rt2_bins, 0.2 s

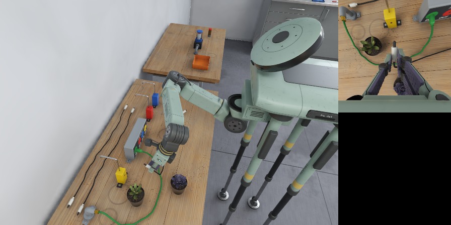R 563 349 155, 37 4 -93, -13 -99 -9, 12. Base. Camera 395 866 975, 15 -72 -68, -97 -22 2

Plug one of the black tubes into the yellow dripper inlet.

0 149 131 96 118 123 138 255 128 128 128
